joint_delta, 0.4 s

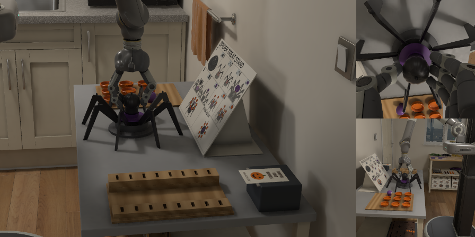R joints 13 49 15 117 -40 22 -142, 515 9 111, -1 2 -100, -98 21 1, 54, tips 0 -40 176, 30 37 178, 0 38 179, -30 36 178. Torso joints 919. Base. Camera 263 -1825 781, 20 91 -37, 98 -21 3

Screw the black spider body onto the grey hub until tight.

R423487413506702457877480t500520494i500491498m500487497r500491498 B500500500
